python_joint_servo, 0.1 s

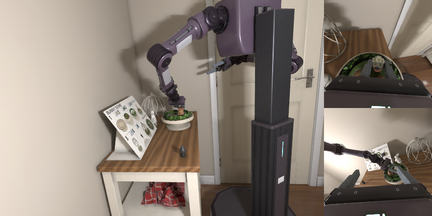R joints -17 22 -3 132 -70 -2 -128, 318 13 380, 17 96 -23, 88 -26 -40, 110. L joints -3 64 -40 102 -16 2 -141, 427 217 137, 49 -57 -66, -75 -66 0, 35. Torso joints 930. Base. Camera -665 811 448, 90 -37 -24, -40 -91 -12
right.servo_j([-0.302, 0.389, -0.053, 2.307, -1.214, -0.039, -2.231])
right.gripper.move(0.110)
left.servo_j([-0.055, 1.116, -0.706, 1.774, -0.279, 0.039, -2.455])
left.gripper.move(0.035)
torso.move(0.930)
base.move(0.000, 0.000, 0.000)

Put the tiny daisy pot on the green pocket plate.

left.servo_j([-0.046, 1.083, -0.722, 1.735, -0.276, 0.048, -2.481])
left.gripper.move(0.000)
